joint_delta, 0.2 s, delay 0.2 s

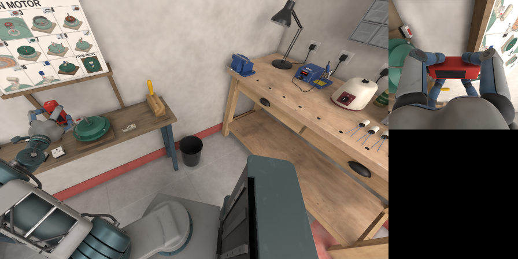R joints -39 53 43 94 58 -27 83, 678 -290 238, 44 -90 -4, -62 -34 71, 57, tips 0 -38 156, 39 0 157, 0 38 157, -40 0 157. Torso joints 510. Base. Head -78 48. Camera -43 85 701, 14 -66 -74, -98 -21 0

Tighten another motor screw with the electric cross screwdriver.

R501501506499501495504485t500529487i454499472m499453470r545499477 B500500500 E500500
